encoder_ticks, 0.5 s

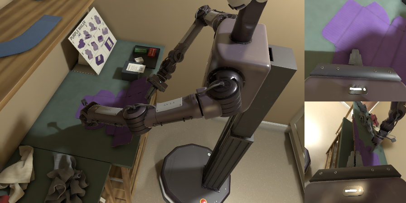R joints 56 63 -105 118 1 1 1, 399 -41 925, 34 81 -48, 73 9 67, 3. L joints 67 20 -101 38 -35 26 64, 659 111 819, 23 -54 -81, -82 -55 14, 0. Torso joints 803. Base. Camera 185 756 1823, 15 -64 -75, -96 -27 4
2690,2768,852,3387,2061,2057,2061,3,2813,2270,903,2484,1650,2340,2773,0,803,0,0,2048

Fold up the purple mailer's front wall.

2916,2555,967,3090,1607,2340,2528,0,2810,2264,900,2476,1646,2346,2775,0,803,0,0,2048
